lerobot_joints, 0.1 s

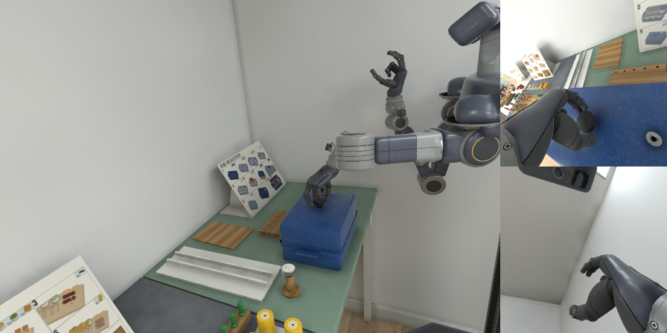R joints 3 17 -17 132 20 28 -13, 337 -154 631, 66 13 74, -70 -26 67, 67, tips 15 6 124, 23 88 126, 6 88 125, -10 40 66, -22 39 60. L joints 29 94 -101 100 57 -93 113, 511 151 185, 0 0 -100, -77 -64 0, 48, tips 15 -15 125, 24 -78 125, 7 -78 126, -10 -40 66, -21 -39 59. Torso joints 689. Base. Camera 186 1110 694, 50 -80 -33, -86 -49 -13
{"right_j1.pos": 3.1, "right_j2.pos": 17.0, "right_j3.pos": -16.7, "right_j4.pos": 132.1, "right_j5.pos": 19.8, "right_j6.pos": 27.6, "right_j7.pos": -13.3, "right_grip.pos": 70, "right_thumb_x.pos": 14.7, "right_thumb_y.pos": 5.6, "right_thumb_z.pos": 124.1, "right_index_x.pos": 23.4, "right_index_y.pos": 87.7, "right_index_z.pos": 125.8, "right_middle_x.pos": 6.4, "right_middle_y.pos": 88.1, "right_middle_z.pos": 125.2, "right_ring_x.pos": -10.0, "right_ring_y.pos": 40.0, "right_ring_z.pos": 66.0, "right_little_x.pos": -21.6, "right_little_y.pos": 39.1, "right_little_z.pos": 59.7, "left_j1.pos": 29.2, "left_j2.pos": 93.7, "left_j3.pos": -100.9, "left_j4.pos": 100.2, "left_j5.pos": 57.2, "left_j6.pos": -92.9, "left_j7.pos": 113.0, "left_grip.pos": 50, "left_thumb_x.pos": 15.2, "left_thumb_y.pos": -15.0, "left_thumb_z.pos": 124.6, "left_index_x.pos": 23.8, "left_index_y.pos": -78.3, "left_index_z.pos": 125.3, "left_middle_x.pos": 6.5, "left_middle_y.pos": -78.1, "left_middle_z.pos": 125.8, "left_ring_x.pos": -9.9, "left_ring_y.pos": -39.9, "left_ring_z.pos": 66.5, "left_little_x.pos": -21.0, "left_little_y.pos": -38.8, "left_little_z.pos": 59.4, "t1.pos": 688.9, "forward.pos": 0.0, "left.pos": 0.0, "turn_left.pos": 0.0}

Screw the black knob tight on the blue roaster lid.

{"right_j1.pos": 3.1, "right_j2.pos": 17.0, "right_j3.pos": -16.7, "right_j4.pos": 132.1, "right_j5.pos": 19.9, "right_j6.pos": 27.6, "right_j7.pos": -13.3, "right_grip.pos": 70, "right_thumb_x.pos": 14.7, "right_thumb_y.pos": 5.5, "right_thumb_z.pos": 124.0, "right_index_x.pos": 23.5, "right_index_y.pos": 87.0, "right_index_z.pos": 125.7, "right_middle_x.pos": 6.3, "right_middle_y.pos": 88.1, "right_middle_z.pos": 125.2, "right_ring_x.pos": -10.0, "right_ring_y.pos": 40.5, "right_ring_z.pos": 66.0, "right_little_x.pos": -21.2, "right_little_y.pos": 39.1, "right_little_z.pos": 60.0, "left_j1.pos": 30.7, "left_j2.pos": 93.9, "left_j3.pos": -101.0, "left_j4.pos": 101.8, "left_j5.pos": 56.2, "left_j6.pos": -90.5, "left_j7.pos": 109.9, "left_grip.pos": 40, "left_thumb_x.pos": 15.2, "left_thumb_y.pos": -20.0, "left_thumb_z.pos": 124.6, "left_index_x.pos": 23.8, "left_index_y.pos": -73.3, "left_index_z.pos": 125.3, "left_middle_x.pos": 6.5, "left_middle_y.pos": -72.1, "left_middle_z.pos": 125.8, "left_ring_x.pos": -10.0, "left_ring_y.pos": -39.9, "left_ring_z.pos": 66.4, "left_little_x.pos": -20.6, "left_little_y.pos": -38.8, "left_little_z.pos": 59.5, "t1.pos": 688.9, "forward.pos": 0.1, "left.pos": -0.1, "turn_left.pos": 0.0}
